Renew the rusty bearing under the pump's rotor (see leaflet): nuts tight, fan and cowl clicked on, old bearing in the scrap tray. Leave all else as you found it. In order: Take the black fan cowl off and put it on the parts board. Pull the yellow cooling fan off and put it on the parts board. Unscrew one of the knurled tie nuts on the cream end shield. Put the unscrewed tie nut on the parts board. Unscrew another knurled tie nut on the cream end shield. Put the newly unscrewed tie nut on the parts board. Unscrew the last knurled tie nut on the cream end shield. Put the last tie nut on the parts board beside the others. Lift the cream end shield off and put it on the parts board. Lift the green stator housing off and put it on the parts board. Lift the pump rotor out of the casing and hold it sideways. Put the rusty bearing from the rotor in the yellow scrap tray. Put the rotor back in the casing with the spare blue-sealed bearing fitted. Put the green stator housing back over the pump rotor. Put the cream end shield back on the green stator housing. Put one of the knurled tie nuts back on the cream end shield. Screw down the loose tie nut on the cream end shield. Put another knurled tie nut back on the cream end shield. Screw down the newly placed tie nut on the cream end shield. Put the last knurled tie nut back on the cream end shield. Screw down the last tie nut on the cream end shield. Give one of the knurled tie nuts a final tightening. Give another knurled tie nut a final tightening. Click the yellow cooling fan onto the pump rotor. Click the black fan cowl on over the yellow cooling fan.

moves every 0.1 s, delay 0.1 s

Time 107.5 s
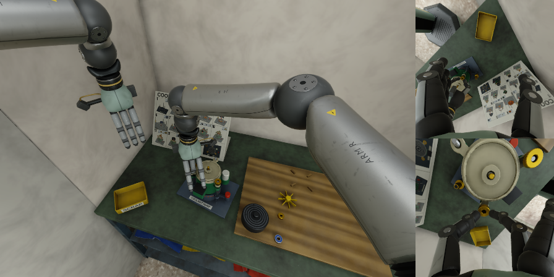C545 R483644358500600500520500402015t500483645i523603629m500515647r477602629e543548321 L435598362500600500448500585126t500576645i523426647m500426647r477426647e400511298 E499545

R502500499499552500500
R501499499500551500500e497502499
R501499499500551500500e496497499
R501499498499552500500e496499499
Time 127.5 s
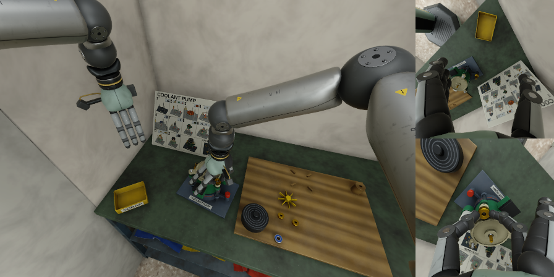C545 R509647345500600500413500451016t500481645i523594636m500515646r477596635e567535321 L435597362500600500448500585126t500576645i523426647m500426647r477426647e400511298 E499545

R500501498500446500500e493496500
R499501498500446501500
R500502498500446501500i500497502e499501500
R500501497500446501500e499504501
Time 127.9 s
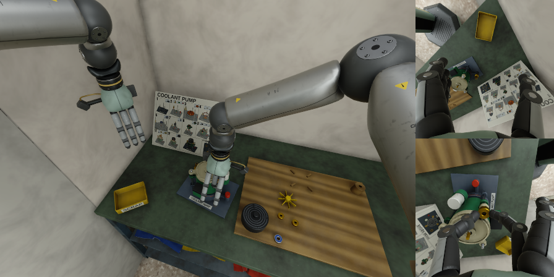C545 R509647345500600500474500403016t500481645i523593637m500515646r477596635e565531320 L435598362500600500448500585126t500576645i523426647m500426647r477426647e400511298 E499545

R499501497500446501500e499504501
R499502498501446500500e499504501
R500501497501446500500e498503501
R500501497500446500500e500504501
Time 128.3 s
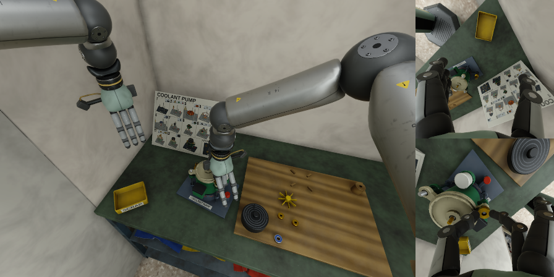C545 R509647345500600500552500414016t500482645i523590639m500516646r477596635e565531320 L435597362500600500448500585126t500576645i523426647m500426647r477426647e400511298 E499545

R499502497500446500500
R500501497500445501500e498503501
R500501497500446501500e500504501
R500502498500446500500e499504501
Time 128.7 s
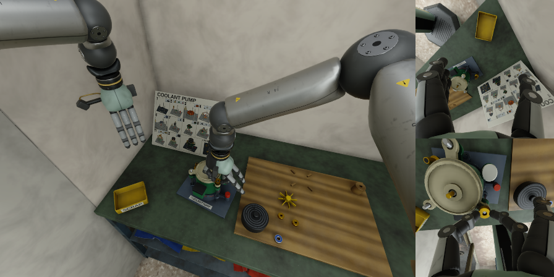C545 R509647345500600500598500478016t500482645i523589639m500516646r477596635e565530320 L435597362500600500448500585126t500576645i523426647m500426647r477426647e400511297 E499545

R500501498500446500500e499504501
R500502498500447500500e498502501
R500502498501446501500
R500502497501446501500
